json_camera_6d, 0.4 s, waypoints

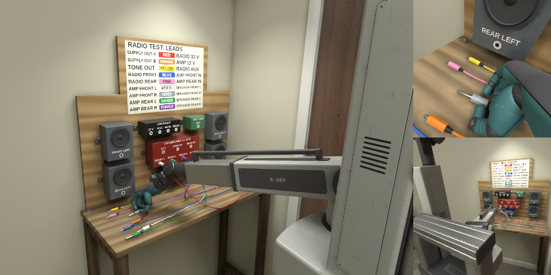R -279 307 1101, -25 95 -20, -80 -9 60, 6, tips 18 29 104, 18 65 105, 6 36 86, -9 32 78, -18 33 70. Base. Camera 1419, 2 -97 -24
{"arm": {"position": [-0.279, 0.307, 1.101], "rotation": [-0.548, -0.308, -0.778, -0.797, -0.089, 0.597], "gripper": 0.006, "thumb": [0.018, 0.029, 0.104], "index": [0.018, 0.065, 0.105], "middle": [0.006, 0.036, 0.086], "ring": [-0.009, 0.032, 0.078], "little": [-0.018, 0.033, 0.070]}, "base": [0.000, 0.000, 0.000]}

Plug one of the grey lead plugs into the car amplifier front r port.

{"arm": {"position": [-0.279, 0.316, 1.103], "rotation": [-0.549, -0.307, -0.778, -0.797, -0.090, 0.598], "gripper": 0.007, "thumb": [0.018, 0.030, 0.104], "index": [0.018, 0.065, 0.105], "middle": [0.006, 0.037, 0.087], "ring": [-0.009, 0.031, 0.078], "little": [-0.018, 0.033, 0.070]}, "base": [0.000, 0.000, 0.000]}
